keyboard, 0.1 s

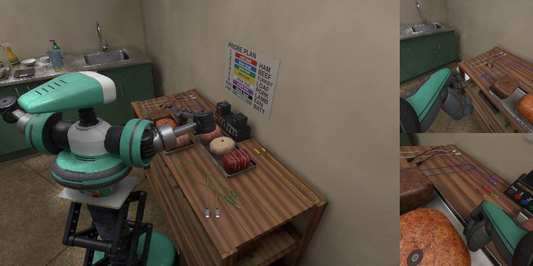R -131 885 1310, -34 93 11, 57 11 82, 0, tips 21 44 81, 15 60 128, 6 44 75, -10 41 66, -22 39 60. L -551 663 1327, 59 81 6, 15 -3 -99, 11, tips 17 -28 106, 18 -65 108, 6 -43 74, -10 -40 66, -22 -39 60. Base. Camera 905, 0 57 82, 100 0 0

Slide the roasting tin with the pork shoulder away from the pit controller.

R> index 0 -2 0
